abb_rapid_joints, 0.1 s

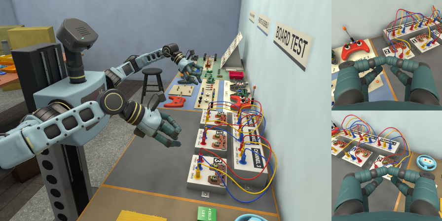R joints 145 80 -120 126 -92 52 -62, 513 -231 179, 75 34 -56, 41 -91 0, 0, tips 19 -4 109, 19 8 109, -19 17 131, -19 -17 131. L joints 142 90 -117 116 -81 56 -87, 521 321 179, 75 -36 -56, -43 -90 0, 0, tips 19 4 109, 19 -8 109, -19 -17 131, -19 17 131. Torso joints 482. Base. Camera 612 -814 539, -21 88 -43, 97 22 -1
T_ROB_R: MoveAbsJ [144.6,79.6,-120.4,126.2,-91.9,52.2,-62.3], vmax, fine, tool0;
T_ROB_R: g_MoveTo 0.0;
T_ROB_R: Set_thumb [18.6,-4.2,109.3];
T_ROB_R: Set_index [18.6,8.2,109.1];
T_ROB_R: Set_middle [-18.6,16.8,131.1];
T_ROB_R: Set_ring [-18.6,-17.0,130.9];
T_ROB_L: MoveAbsJ [142.0,89.6,-117.1,116.2,-81.3,56.1,-86.7], vmax, fine, tool0;
T_ROB_L: g_MoveTo 0.0;
T_ROB_L: Set_thumb [18.6,4.3,109.3];
T_ROB_L: Set_index [18.6,-8.0,109.2];
T_ROB_L: Set_middle [-18.6,-17.0,131.0];
T_ROB_L: Set_ring [-18.6,16.7,131.0];
Set_torso [482.5];
Set_base [0.0,0.0,0.0];

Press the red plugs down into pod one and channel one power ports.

T_ROB_R: MoveAbsJ [144.5,80.3,-120.2,125.8,-91.3,52.8,-63.6], vmax, fine, tool0;
T_ROB_R: Set_thumb [18.6,-3.1,107.6];
T_ROB_R: Set_index [18.6,5.2,107.3];
T_ROB_R: Set_middle [-18.6,16.7,131.2];
T_ROB_R: Set_ring [-18.6,-17.3,131.0];
T_ROB_L: MoveAbsJ [142.3,90.4,-116.5,116.3,-80.9,58.1,-87.2], vmax, fine, tool0;
T_ROB_L: g_MoveTo 0.1;
T_ROB_L: Set_thumb [18.6,3.2,107.9];
T_ROB_L: Set_index [18.6,-5.5,107.7];
T_ROB_L: Set_middle [-18.6,-16.3,130.4];
T_ROB_L: Set_ring [-18.6,16.6,131.0];
Set_base [0.1,-0.1,0.0];
